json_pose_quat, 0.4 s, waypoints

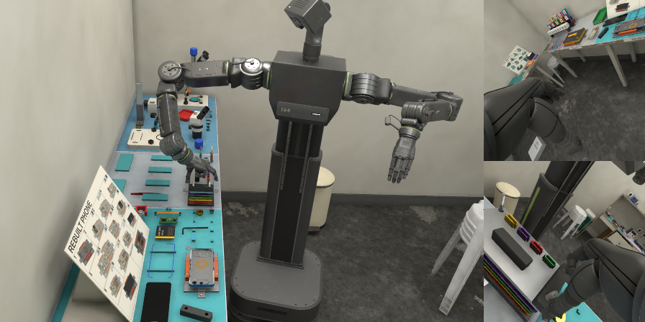R 288 -347 114, -8 3 -100, -44 90 6, 61, tips 10 -9 103, 16 29 60, 2 100 103, -13 101 97, -16 28 52. L 387 322 325, 0 0 -100, -97 26 0, 81, tips 13 10 103, 18 -89 104, 3 -90 105, -11 -90 102, -24 -88 86. Base. Camera 1705 22 1016, -86 -13 -48, -19 98 7
{"right": {"position": [0.288, -0.347, 0.114], "rotation": [0.037, 0.228, -0.973, -0.024], "gripper": 0.061, "thumb": [0.010, -0.009, 0.103], "index": [0.016, 0.029, 0.060], "middle": [0.002, 0.100, 0.103], "ring": [-0.013, 0.101, 0.097], "little": [-0.016, 0.028, 0.052]}, "left": {"position": [0.387, 0.322, 0.325], "rotation": [0.000, 0.610, -0.792, -0.001], "gripper": 0.081, "thumb": [0.013, 0.010, 0.103], "index": [0.018, -0.089, 0.104], "middle": [0.003, -0.090, 0.105], "ring": [-0.011, -0.090, 0.102], "little": [-0.024, -0.088, 0.086]}, "base": [0.000, 0.000, 0.000]}

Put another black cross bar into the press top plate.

{"right": {"position": [0.300, -0.341, 0.163], "rotation": [0.028, 0.215, -0.976, -0.003], "gripper": 0.060, "thumb": [0.006, -0.007, 0.103], "index": [0.016, 0.029, 0.061], "middle": [0.003, 0.101, 0.103], "ring": [-0.013, 0.102, 0.096]}, "left": {"position": [0.386, 0.322, 0.325]}}
